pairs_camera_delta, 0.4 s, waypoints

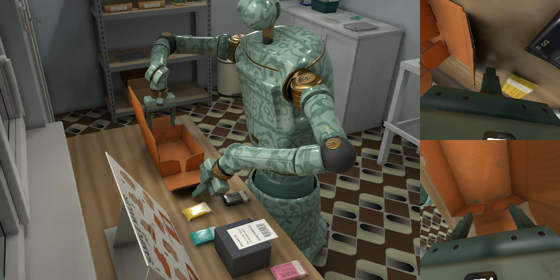R -189 -59 1556, 1 87 49, -93 19 -32, 80. L -43 174 1283, -60 60 53, 34 79 -51, 0. Base. Camera 827, -1 -86 -51

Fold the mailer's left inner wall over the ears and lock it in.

R: position x=+1 y=+6 z=+5 rotation rx=+0.2 ry=+0.1 rz=-0.1 grip=+1 | L: position x=-2 y=-2 z=+3 | base forward=+0 left=+0 turn_left=+0.0
